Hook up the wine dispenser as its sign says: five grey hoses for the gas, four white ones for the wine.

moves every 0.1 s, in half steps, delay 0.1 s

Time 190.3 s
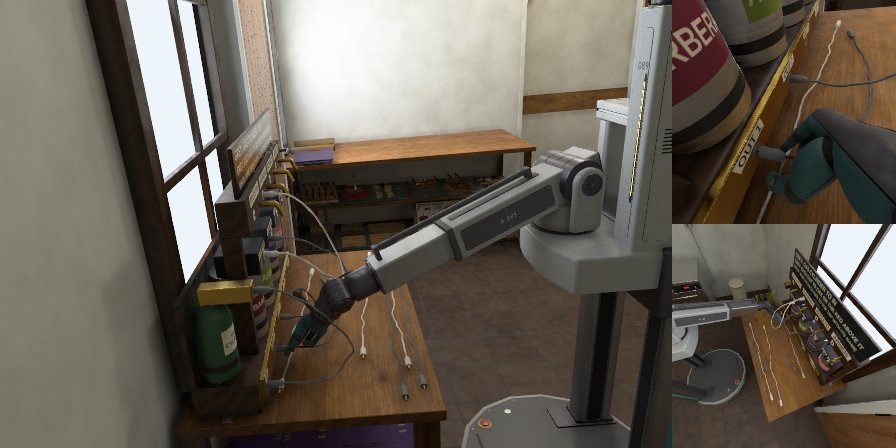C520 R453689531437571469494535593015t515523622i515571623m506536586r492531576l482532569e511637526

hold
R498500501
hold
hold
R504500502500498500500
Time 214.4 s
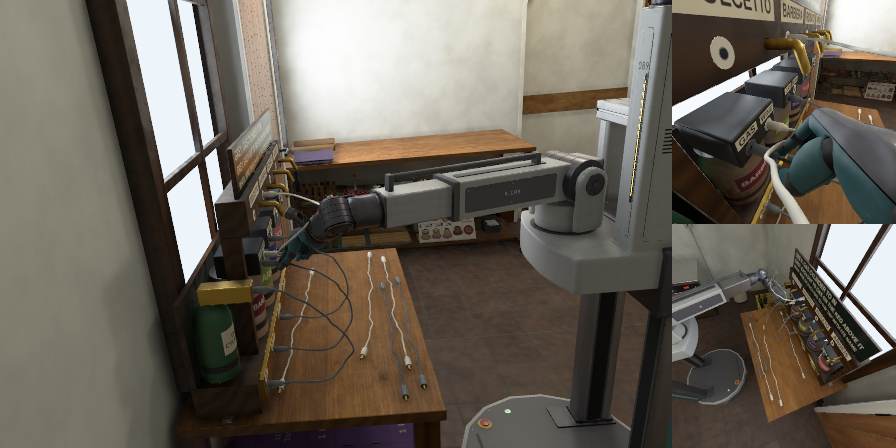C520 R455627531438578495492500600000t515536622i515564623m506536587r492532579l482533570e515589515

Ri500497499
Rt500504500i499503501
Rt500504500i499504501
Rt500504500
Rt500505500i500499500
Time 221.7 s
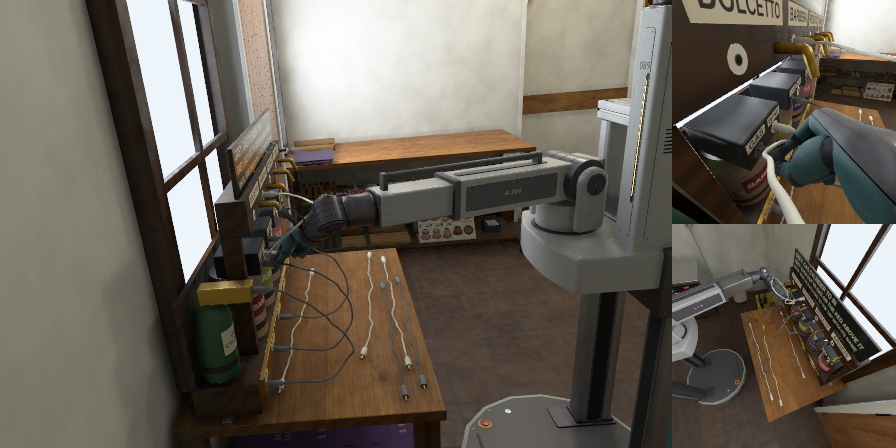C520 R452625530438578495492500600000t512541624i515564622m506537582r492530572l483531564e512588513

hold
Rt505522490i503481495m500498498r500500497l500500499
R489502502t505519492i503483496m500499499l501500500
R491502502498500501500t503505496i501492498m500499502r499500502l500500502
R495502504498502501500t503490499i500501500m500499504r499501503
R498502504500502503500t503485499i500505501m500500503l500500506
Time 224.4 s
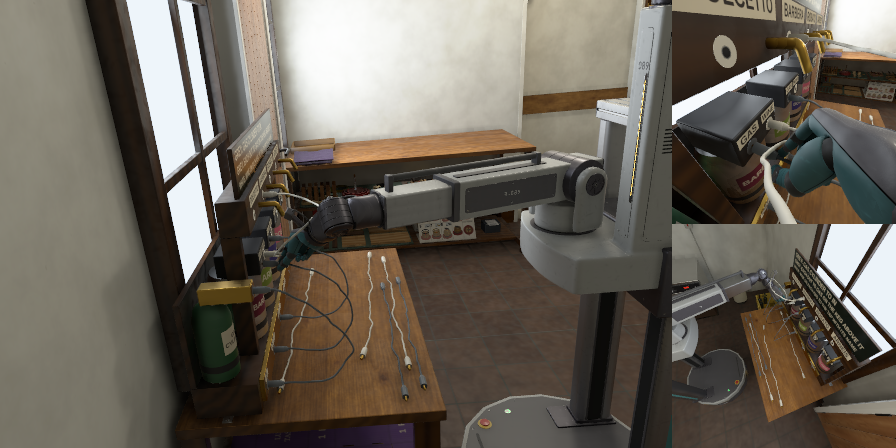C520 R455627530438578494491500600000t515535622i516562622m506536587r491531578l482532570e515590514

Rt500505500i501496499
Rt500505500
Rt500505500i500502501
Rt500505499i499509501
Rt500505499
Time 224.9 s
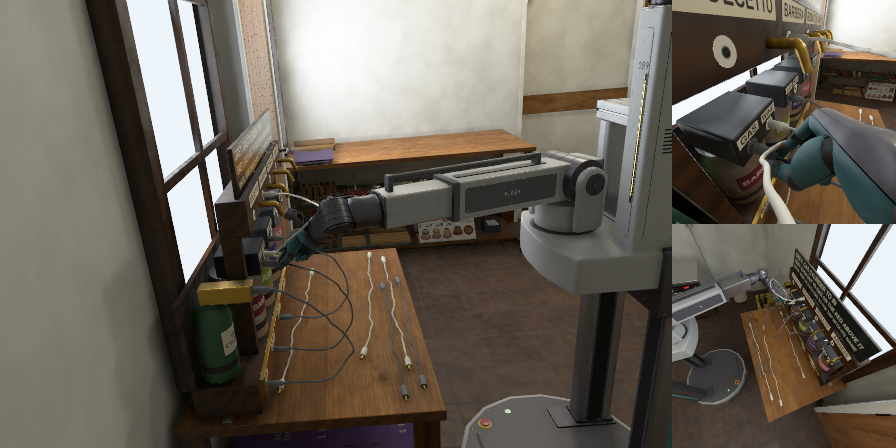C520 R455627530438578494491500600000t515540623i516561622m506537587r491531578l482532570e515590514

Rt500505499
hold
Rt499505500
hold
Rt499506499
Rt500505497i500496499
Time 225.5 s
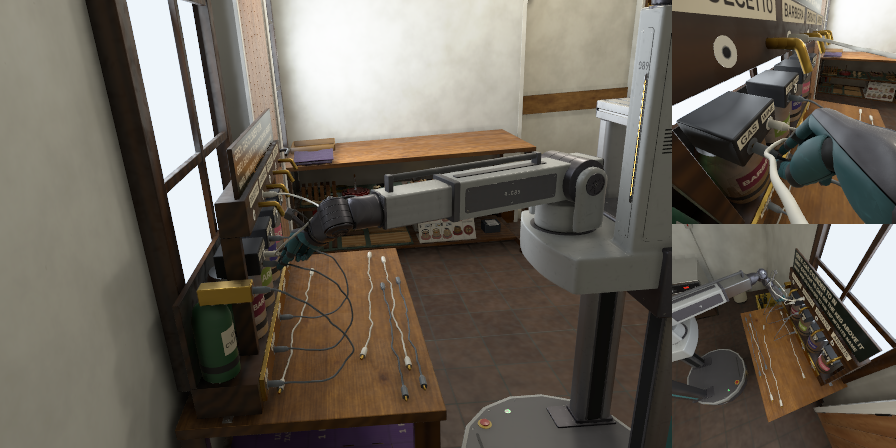C520 R455627530438578494491500600000t516541624i516568623m506537587r491531578l482532570e515590514

Rt501515493i501486497m501498497r500499497l501500498
Rt502524487i503476493m501498496r500499496l501499496
Rt503529483i505473490m501498496r500499496l502499496
Rt502524487i503479493m500498496r500499496l502499496
Rt503526485i504478492m500498496r500499496l502500496
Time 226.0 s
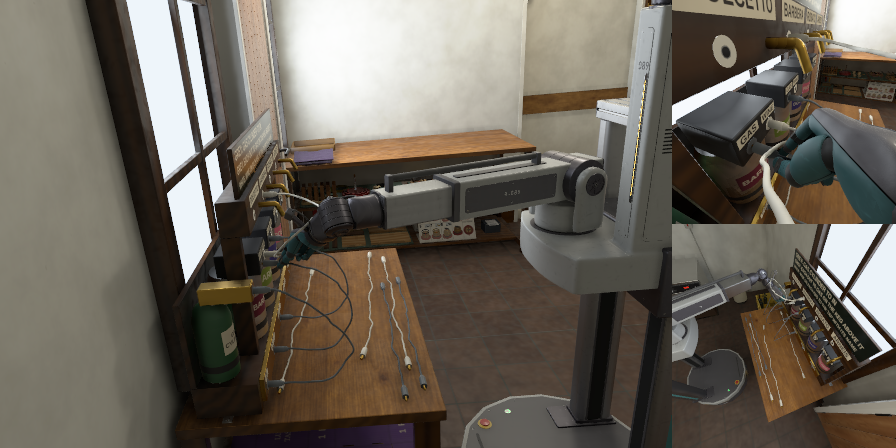C520 R455627530438578494491500600000t517545621i516559621m506538585r492530575l482531567e515590514

Rt503527484i504477491m500498496r500499496l501499496
Rt503529484i505476490m500498496r500499496l501499496
Rm500498496r500499496l500499496
Ri504475490m500498496r500499496
Rm501499496r500499496
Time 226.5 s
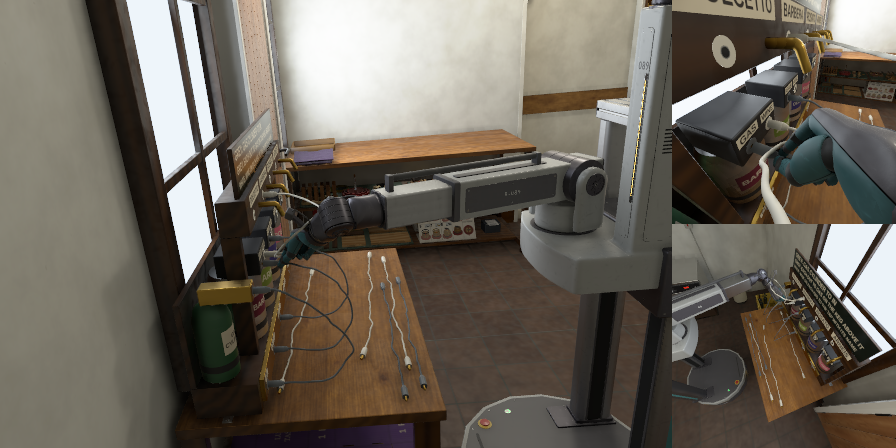C520 R455627530438578494491500600000t516547621i516559622m506538582r492529570l484530560e515590514

Rr500499496l501501498
Rt503530483i505473488m501499496r500500496
Rm500499496l500501499
Rr500500497
Rm500499496r500500497
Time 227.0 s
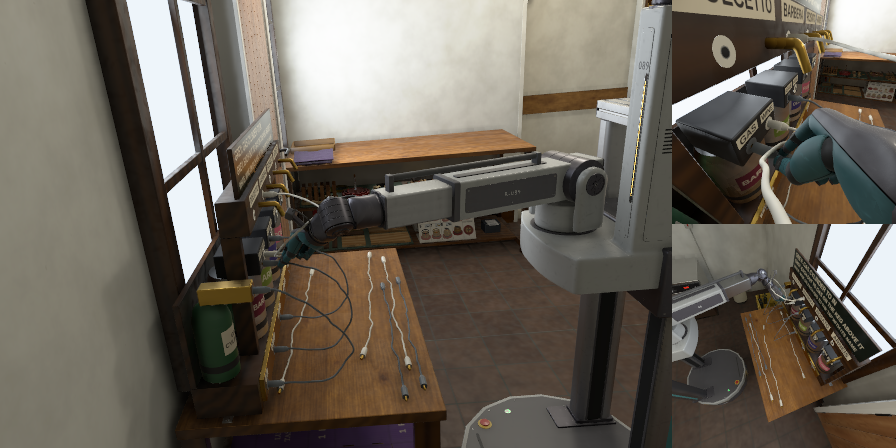C520 R455627530438578494491500600000t516547621i516559622m506538581r492528566l483531557e515590514

R493498504
R490498504m501499496r500501498
R484498503l501500500
R479500503
R474502501
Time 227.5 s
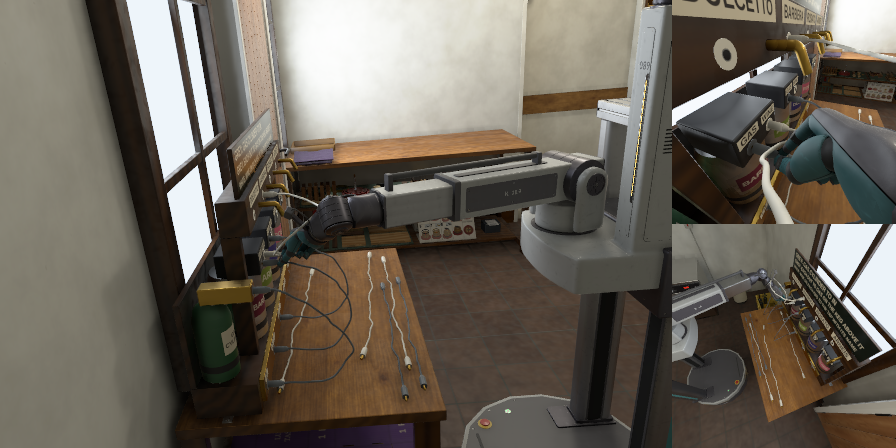C520 R455626530438578495491500600000t516548621i516560622m506538579r492529564l483531557e515589514

R470502499
R476502500
hold
hold
hold
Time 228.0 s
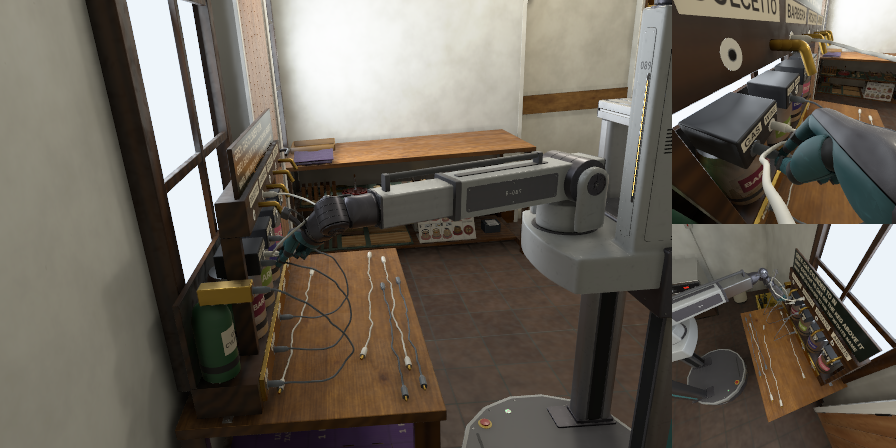C520 R454626530438579495492500600000t515548621i516560622m506538579r492529564l483531556e512589514

R484502503498500501500t504528484i505473489m500499498l500500501
R490502504498502501500t503515491i503482494m500498500r499500503l500500505
R495502504t500492499i500499500m500498502r499501506
R500500506500502503500t500478500i499510501m500498506r499502512l500501509
R501500504t500476501i499513502m500499504
R504500502500500500500t500480500i499514501m500500505
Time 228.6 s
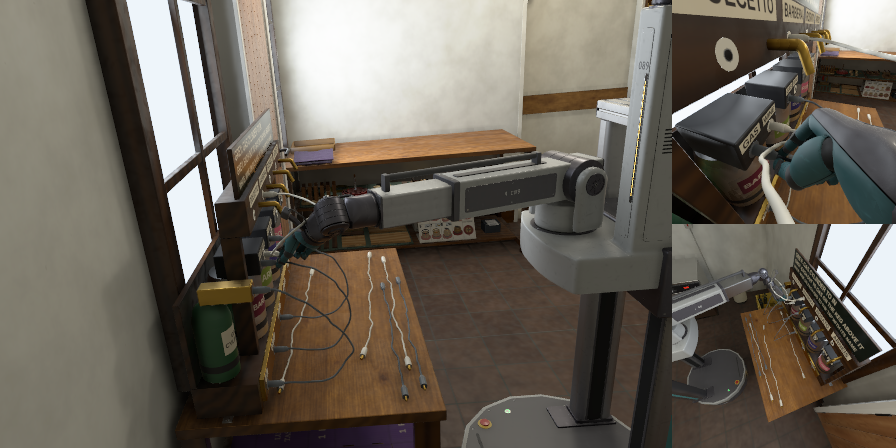C520 R454627531437578496494501600000t515540621i516560622m506537581r492529571l483531561e513589514

R505500503t500492500i499510500m500500502r500501503l499501506
R505500503t500499500
Rm500500502
hold
Rt500501500m500500501
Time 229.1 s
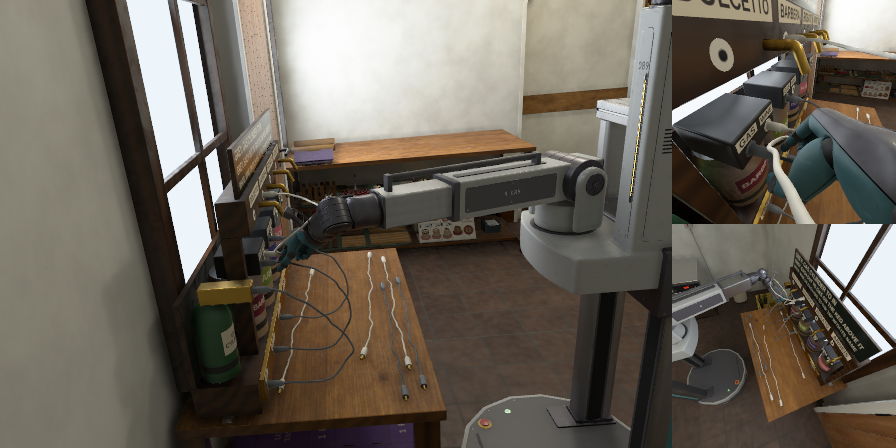C520 R455626531437578496494501600016t515524622i515574623m506536587r491531578l482532570e515589514

R500500503i500501499
Ri500500499
hold
R509498508i499500500
R527496516500502497500
R542492524499504496500
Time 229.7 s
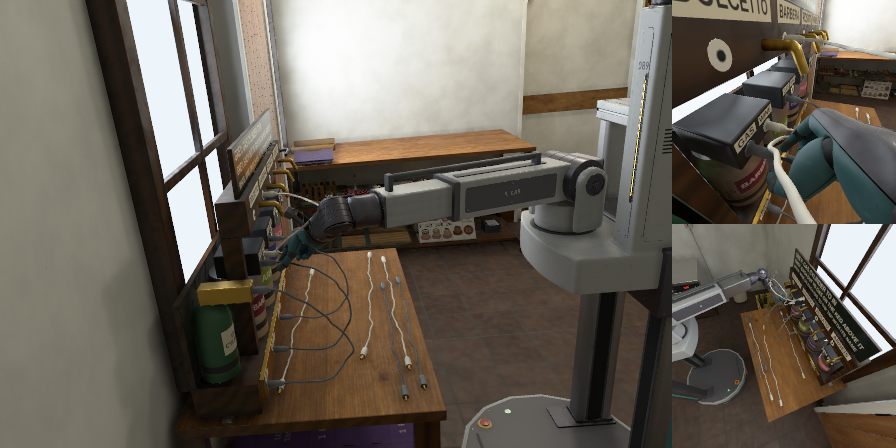C520 R456626531437578496494501600015t515524622i515572622m506536587r491531578l482532570e516589514

R552490529499506496500
R559492531500508494500
R562496531501508492500i501499500
R563508530501510489500
R563524527498516486500
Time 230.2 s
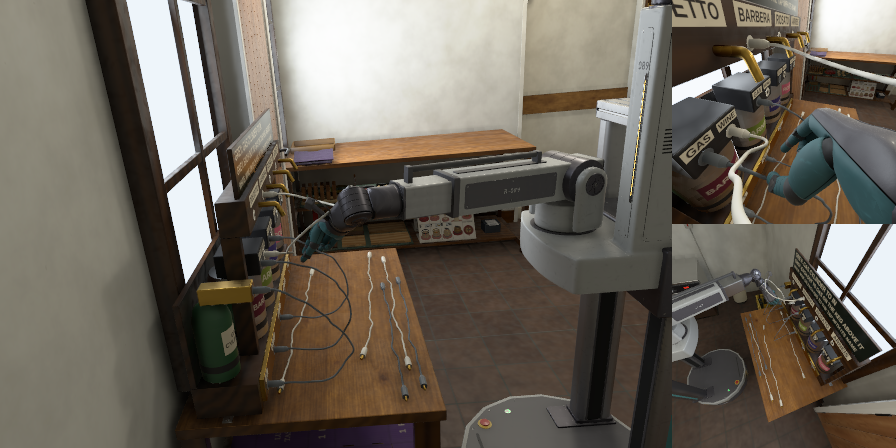C520 R471624538441581499500501600015t515524622i515572623m506536587r491531578l482532570e527586520

R562538523497520481500i500499500
R561546521496522480500
R561550521494522478500
R562552523494522478500
R559552522493522480500
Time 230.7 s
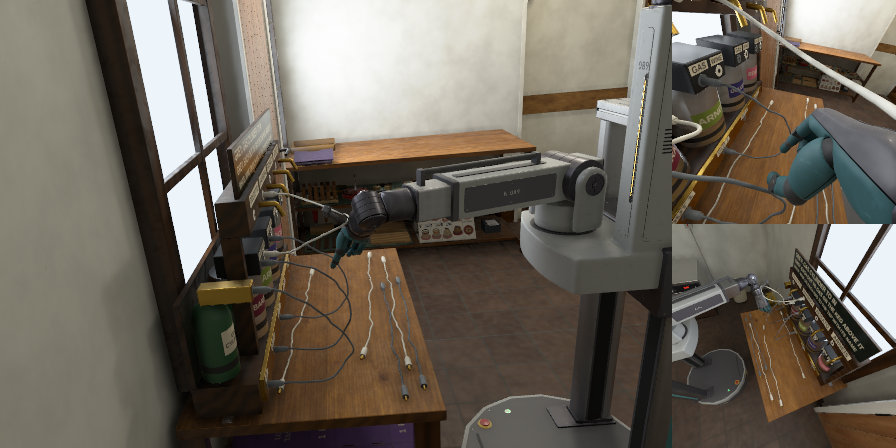C520 R490635545455589506518502598014t515524622i515571623m506536587r491531578l482532570e534591522

R559552522492522478500
R561552521492522478500
R562552523490522479500
R561552524489524481500
R558552524487524479500
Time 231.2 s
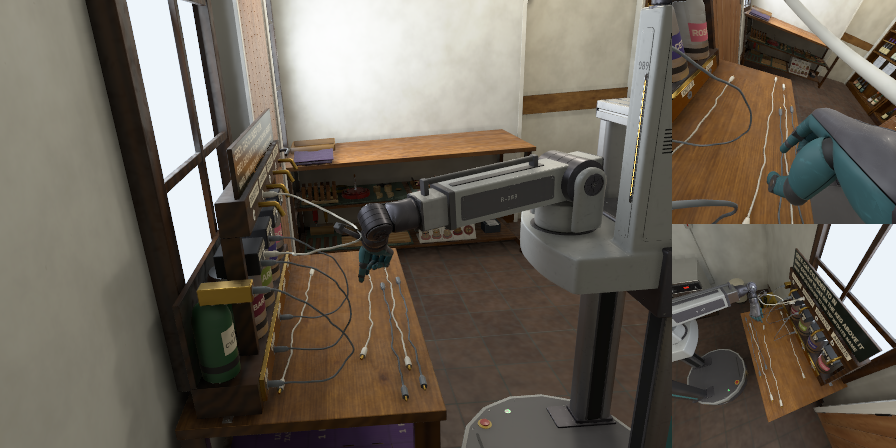C520 R508649551474596506538504592014t515524622i515570623m506536587r491531578l482532570e538599528

R554550522484524479500
R547548523483524480500
R535546522482524479500
R524542519479524482500
R513536515477522483500
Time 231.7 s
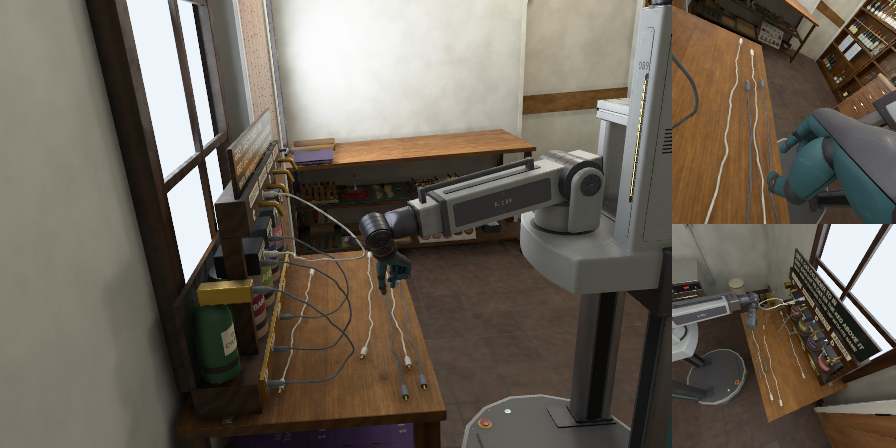C520 R523663557493600496559508580014t515524622i515570623m506536587r491531578l482532570e538607539

R505532514476522484500
R496528514475522487500
R495526512475520490500
R495522510479516492500
R497516508483512493500
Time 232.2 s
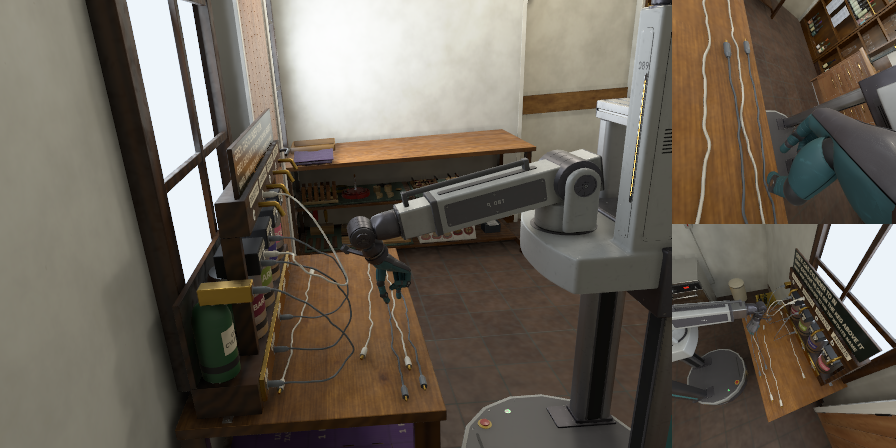C520 R525672559502596473576515563014t515524622i515570623m506536587r491531578l482532570e530613554

R497510505489506496500
hold
R498500501500500500500
hold
hold
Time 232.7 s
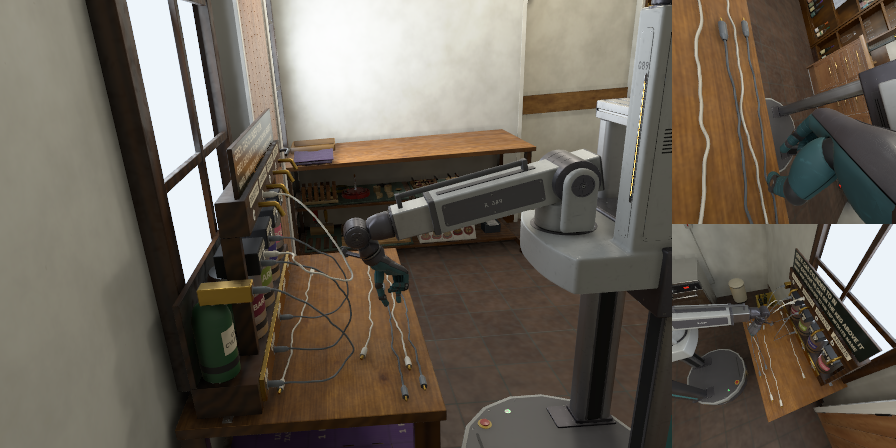C520 R525674560504594465580518557014t515524622i515570623m506536587r491531578l482532570e527615559

hold
hold
hold
hold
hold
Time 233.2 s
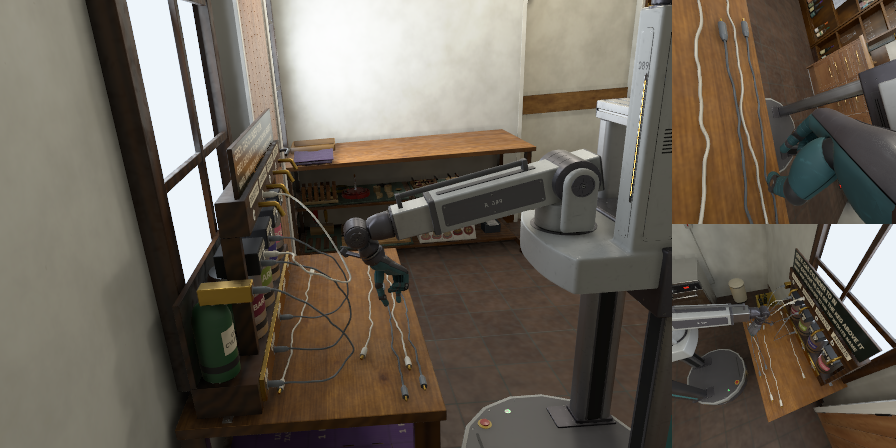C520 R525674560504594465580518557014t515524622i515570623m506536587r491531578l482532570e527615559

hold
hold
hold
hold
hold
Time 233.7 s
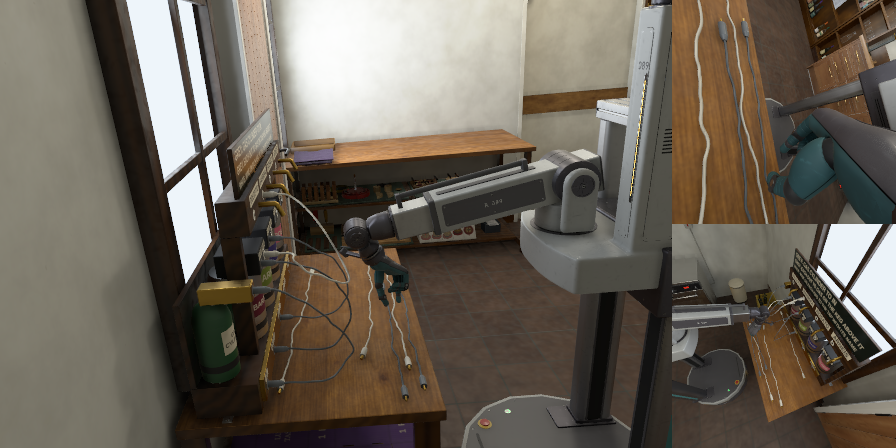C520 R525674560504594465580518557014t515524622i515570623m506536587r491531578l482532570e527615559

hold
hold
R504498523504504502500
R507494547511508504500
R510492566517510507500
R512490577519512507500
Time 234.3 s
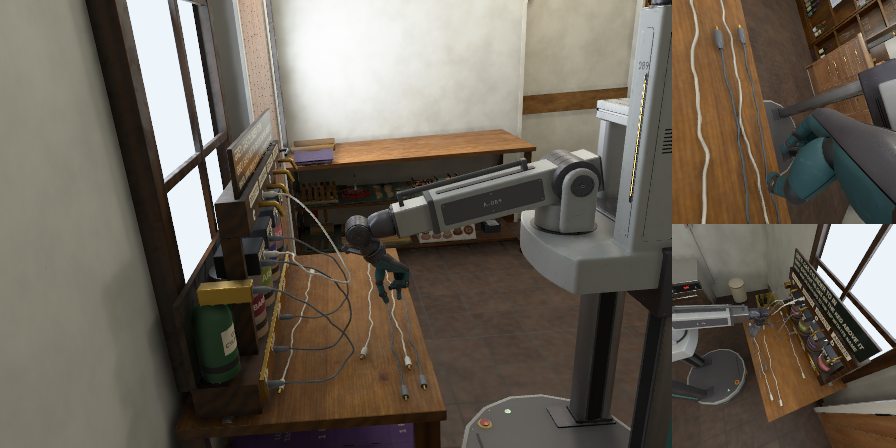C520 R526674565501595469582517555014t515524622i515570623m506536587r491531578l482532570e529615562

R511490583521514508500
R512490580522514507500
R510492566518510505500
R505494549514508504500
R502498527
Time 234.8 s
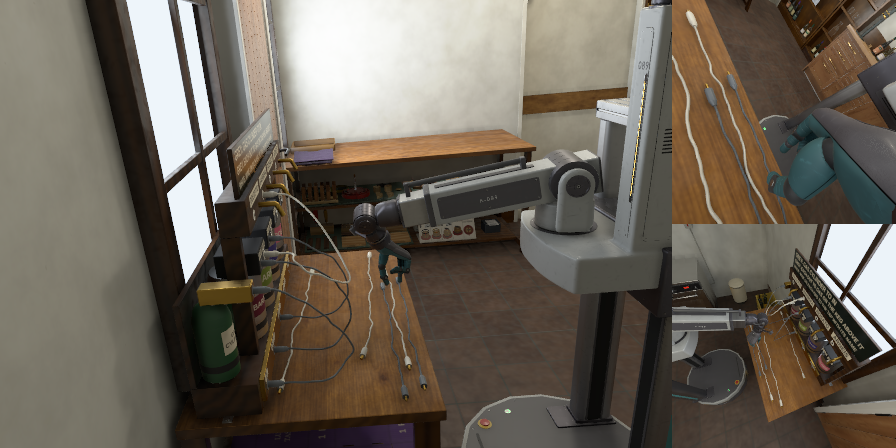C520 R529671586492599486587514548014t515524622i515570623m506536587r491531578l482532570e535612573

hold
hold
hold
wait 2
R499500498
hold
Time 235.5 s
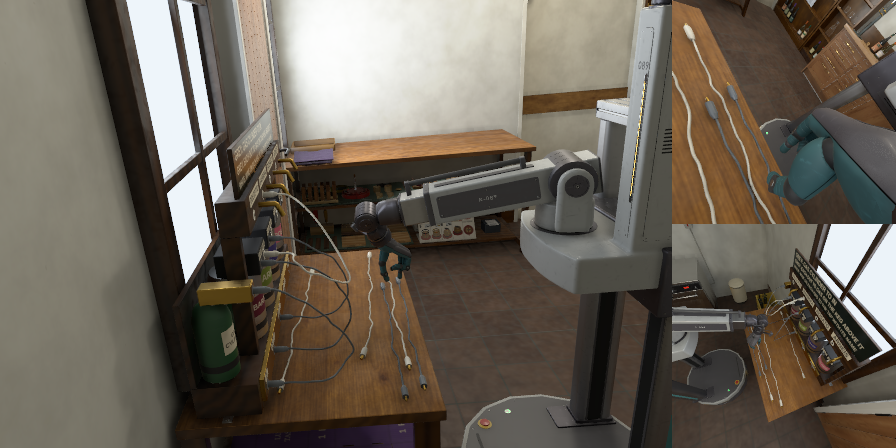C520 R529671590491599490587513547014t515524622i515570623m506536587r491531578l482532570e535612575

hold
hold
R496504520506502500500
R493506543511506504500
R490510567517510504500
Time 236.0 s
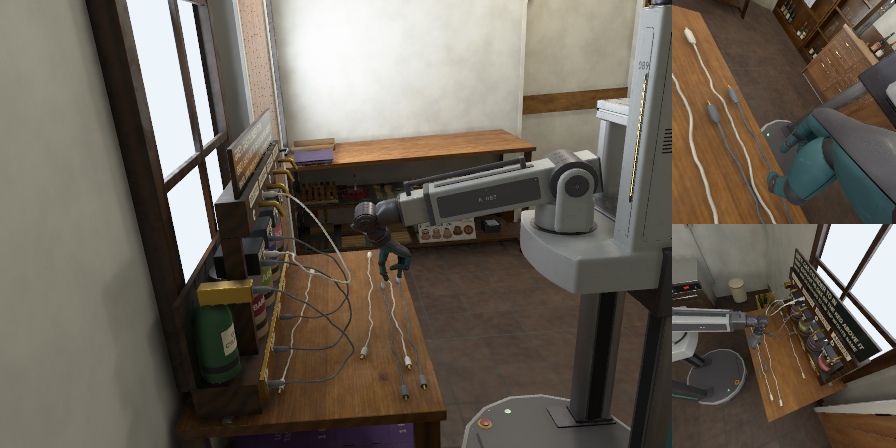C520 R528671593490599493588512546014t515524622i515570623m506536587r491531578l482532570e535612575

R489512581522512504500
R485514593527514506500
R485516598527514506500
R485516601528514505500
R485516601528514505500
